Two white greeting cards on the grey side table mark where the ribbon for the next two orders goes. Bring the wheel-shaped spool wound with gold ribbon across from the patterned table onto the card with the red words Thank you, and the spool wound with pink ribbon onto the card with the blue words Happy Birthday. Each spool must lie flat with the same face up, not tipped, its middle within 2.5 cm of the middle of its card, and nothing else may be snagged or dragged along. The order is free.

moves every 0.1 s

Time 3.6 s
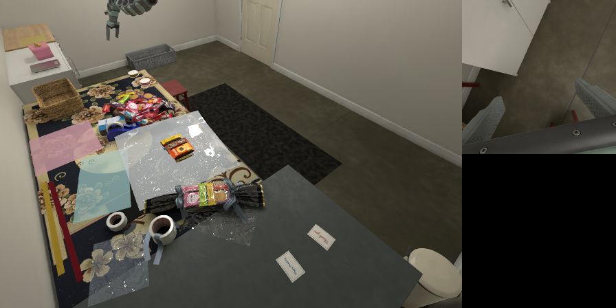C547 R227693789461592498527513595110e294621750

hold
R504500497500499500500
R510501491500498500500
R519503481501495500500
R528505472502492500500
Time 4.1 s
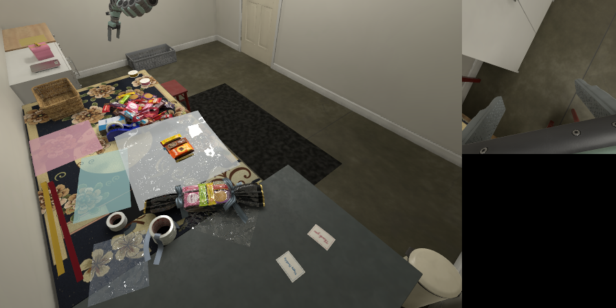C547 R233693784461592497522513597110e296622745

R535508466503490499500
R538509465503487499500
R539510465503485499500
R539512466503484499500
R538513464503484499500
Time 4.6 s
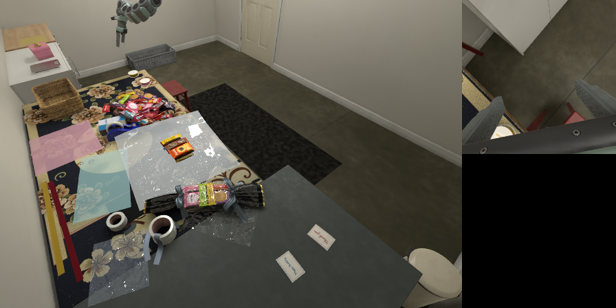C547 R253698765462592492497507600110e308627726

R538515465503483499500
R538517466503483499500
R537520466503484499500
R535523468503486500500
R532528469503487500500
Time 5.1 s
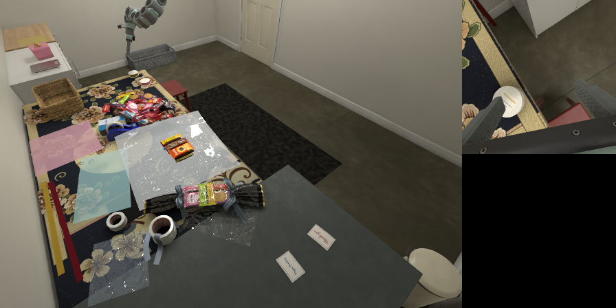C547 R272708747465593487469501595110e326633712

R526533471502489499500
R518537473501493499500
R508533482501497500500
R501525490
R498515496
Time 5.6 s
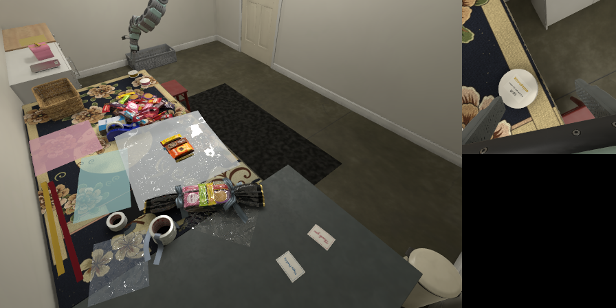C547 R278725737467593486460500592110e335640705

R499506499500500500500
hold
hold
hold
R503503493
R505507485
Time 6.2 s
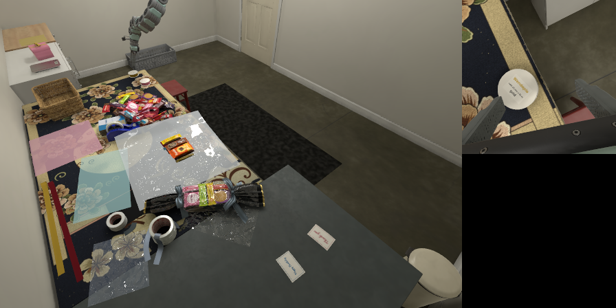C547 R278726736467593486460500592110e335641705

R507514477
R505521474
R500527477
R494529486
R492524493
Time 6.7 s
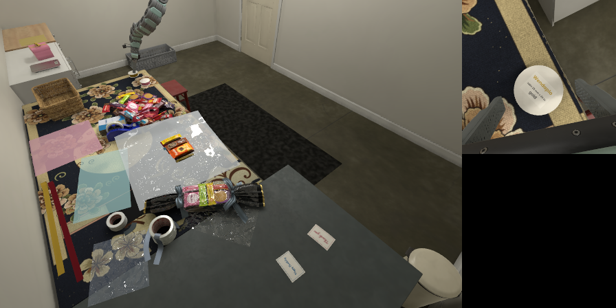C547 R279738725467593485460500592110e337644700

R494518497
R495513498
R496510500
R498506500
R500503499
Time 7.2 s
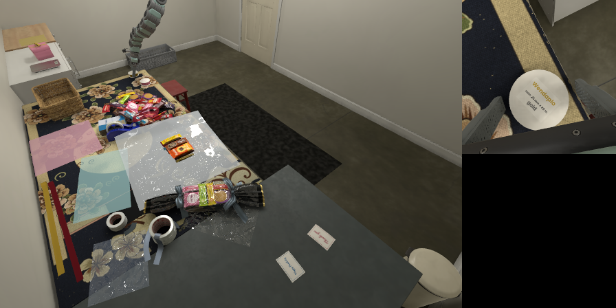C547 R277745724467593486460500592110e336648702

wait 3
R500500500500500500460
R500500500500500500460
R500500500500500500460
hold
R500500500500500500460
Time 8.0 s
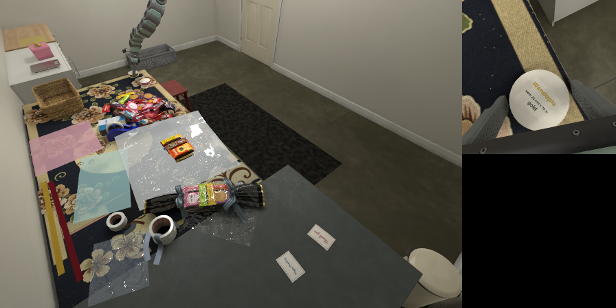C547 R277745724467593486460500592093e336648702

R500500500500500500460
R500500500500500500460
R500500500500500500490
R500495499500500500490
R500487499500500500490
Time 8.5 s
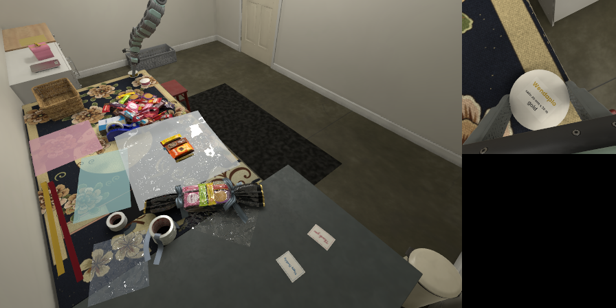C547 R277744724467593486461500592083e336647701

R500474497500498500500
R500459494500495500500
R499450489500492500500
R500449481500489500500
R500454471500486500500
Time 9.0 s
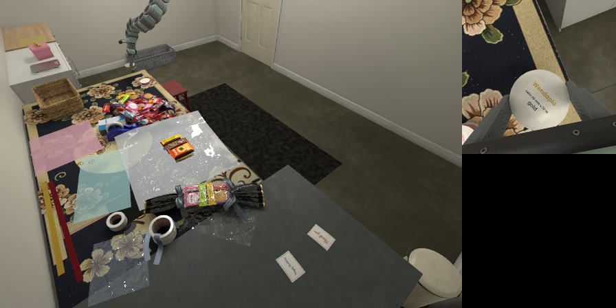C547 R277723719468593482451500587083e337634695

R502460460499483500500
R503468452499481500500e515486488
R503476448499481500500e521501494
R503482443499481501500e519507496
R503485442499481501500e512501492
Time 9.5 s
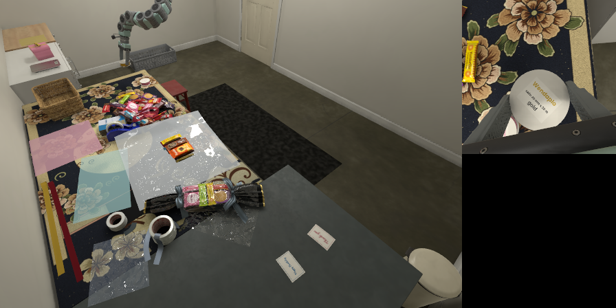C547 R279707694476593473426500567083e345629689

R504489441499483501500e506496487
R504493443499484501500e504501489
R503495450499487500500e503506494
R502497463499491500500
R501498478499495501500
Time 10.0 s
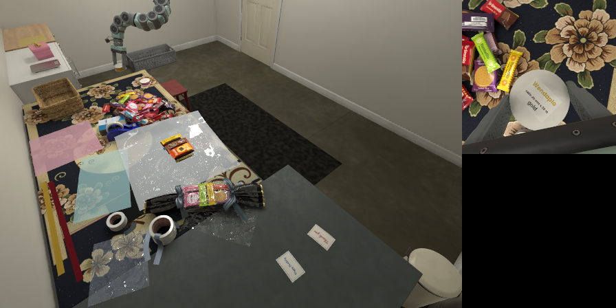C547 R281704667483593467411500546083e347630684

R501499492499498501500
hold
hold
hold
hold
B500502500
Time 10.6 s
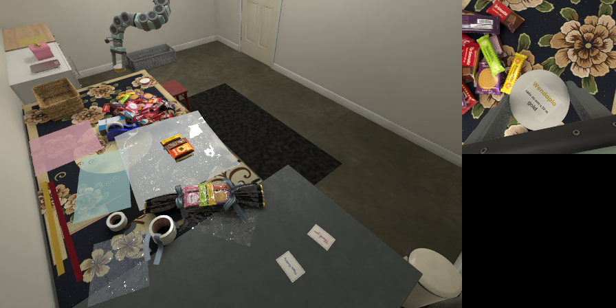C547 R281703665483593466410500544083e348629684

B500505501
R500500499 B500508501
B500512502
B500515502
B501519503
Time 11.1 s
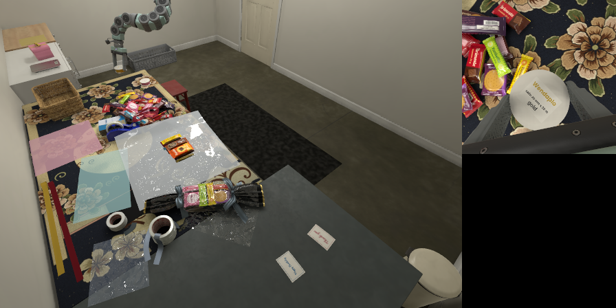C547 R285703660483593466410500544083e351629679

B501522503
B500525503
B500528504
B500531505
B500535505
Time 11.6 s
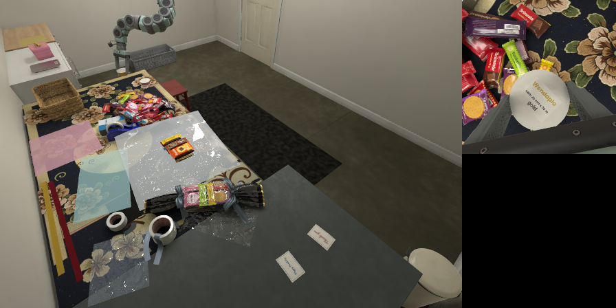C547 R294703647484593466409500542083e361629667

B501538505
B501540505
B500543506
B500546507
B501549507
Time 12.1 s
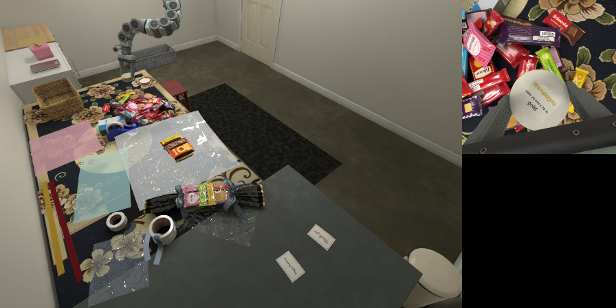C547 R311703626485593465408500540083e377629647

B501551507
B500553507
B500556508
B501558508
B501560509
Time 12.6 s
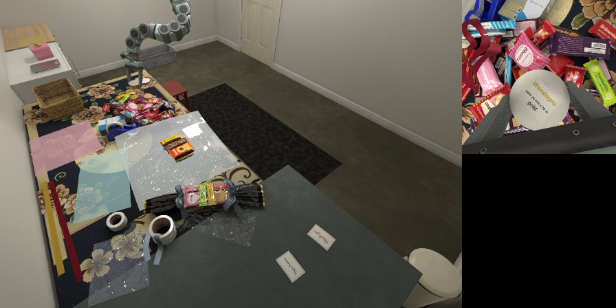C547 R333703599486593465407500538083e398629623

B500562509
B500564509
B501566509
B501567509
B501568510
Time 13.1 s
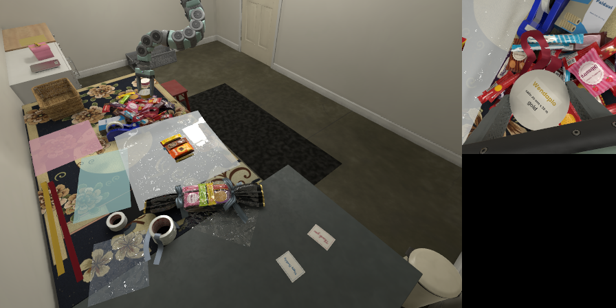C547 R360703568487593464406500534083e424629594

B500570510
B500571510
B501572510
B501572510
B500573510
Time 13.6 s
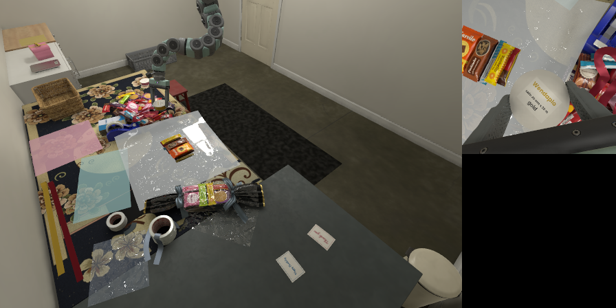C547 R391703535488593464405500530083e454629564

B500574510
B501574511
B501574511
B500574510
B500574510
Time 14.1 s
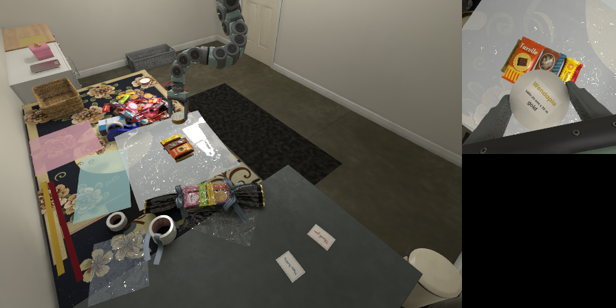C547 R424703502490593464404500526083e487629533

B501573510
B501573510
B500572510
B500572511
B501571510
